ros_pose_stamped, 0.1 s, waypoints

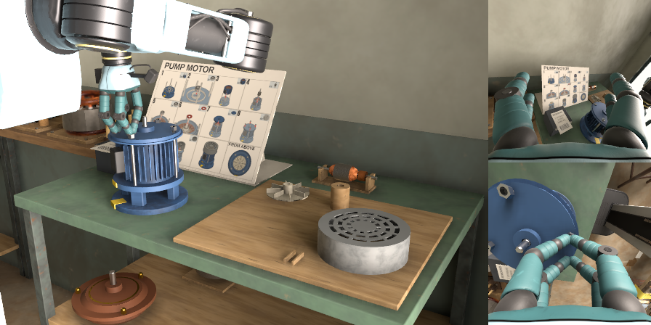R 332 12 190, 0 -1 -100, -98 -19 0, 0, tips 20 -5 131, 19 7 131, -19 5 130, -19 -5 130. L 412 367 403, 80 -60 -7, -55 -77 31, 112, tips 19 66 131, 19 -66 131, -19 -66 131, -19 66 131. Base. Camera -441 -784 472, 80 51 -32, 54 -84 -1
right_pose: {position: {x: 0.3324, y: 0.0122, z: 0.1903}, orientation: {x: 0.772, y: -0.636, z: 0.003, w: 0.001}}
right_gripper: {position: 0.0000}
right_thumb: {thumb_x: 0.0195, thumb_y: -0.0054, thumb_z: 0.1309}
right_index: {index_x: 0.0186, index_y: 0.0067, index_z: 0.1308}
right_middle: {middle_x: -0.0186, middle_y: 0.0054, middle_z: 0.1303}
right_ring: {ring_x: -0.0186, ring_y: -0.0049, ring_z: 0.1303}
left_pose: {position: {x: 0.4117, y: 0.3670, z: 0.4035}, orientation: {x: 0.722, y: -0.118, z: 0.604, w: 0.317}}
left_gripper: {position: 0.1117}
left_thumb: {thumb_x: 0.0186, thumb_y: 0.0661, thumb_z: 0.1310}
left_index: {index_x: 0.0186, index_y: -0.0661, index_z: 0.1310}
left_middle: {middle_x: -0.0186, middle_y: -0.0661, middle_z: 0.1310}
left_ring: {ring_x: -0.0186, ring_y: 0.0662, ring_z: 0.1310}
base: {forward: 0.0000, left: 0.0000, turn_left: 0.000}

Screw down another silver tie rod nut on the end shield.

right_pose: {position: {x: 0.3449, y: 0.0074, z: 0.1863}, orientation: {x: 0.434, y: -0.901, z: 0.003, w: 0.002}}
right_thumb: {thumb_x: 0.0189, thumb_y: 0.0101, thumb_z: 0.1229}
right_index: {index_x: 0.0186, index_y: -0.0158, index_z: 0.1180}
right_middle: {middle_x: -0.0186, middle_y: -0.0154, middle_z: 0.1186}
right_ring: {ring_x: -0.0186, ring_y: 0.0157, ring_z: 0.1186}
left_pose: {position: {x: 0.4120, y: 0.3664, z: 0.4037}, orientation: {x: 0.722, y: -0.119, z: 0.604, w: 0.317}}
base: {forward: -0.0001, left: 0.0001, turn_left: 0.000}
